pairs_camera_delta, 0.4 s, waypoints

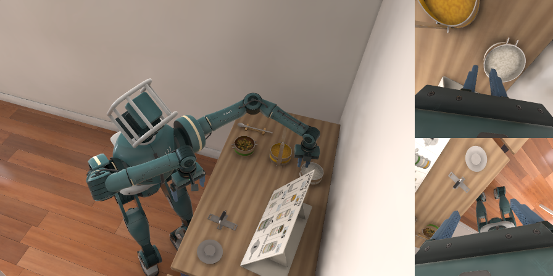R -72 204 1440, 1 67 74, -83 42 -37, 110. L 464 129 1807, 1 67 74, 99 7 -8, 26. Base. Camera 1527, -1 -67 -74

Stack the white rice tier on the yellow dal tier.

R: position x=+0 y=+0 z=+0 | L: position x=+2 y=+32 z=+43 rotation rx=-0.1 ry=+0.0 rz=+0.1 | base forward=+0 left=+0 turn_left=+0.0
